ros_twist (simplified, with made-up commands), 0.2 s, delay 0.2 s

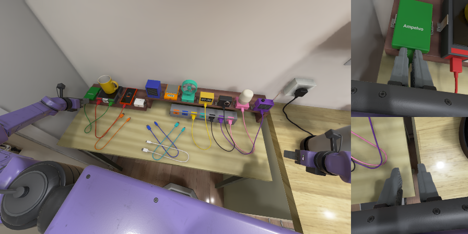R 397 -390 148, 44 6 -90, 12 -99 0, 28. L 462 688 57, 73 8 -68, 12 -99 0, 11. Base. Head 16 57. Camera 111 16 678, 52 15 -84, 28 -96 0

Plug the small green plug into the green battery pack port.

right_twist: {linear: {x: 0.006, y: 0.009, z: 0.001}, angular: {x: 0.00, y: 0.00, z: 0.00}}
right_gripper: {position: 0.028}
left_twist: {linear: {x: -0.011, y: 0.004, z: -0.001}, angular: {x: 0.00, y: 0.00, z: 0.00}}
left_gripper: {position: 0.027}
cmd_vel: {linear: {x: 0.001, y: 0.000}, angular: {z: -0.01}}
head: {pan: 0.00, tilt: 0.00}
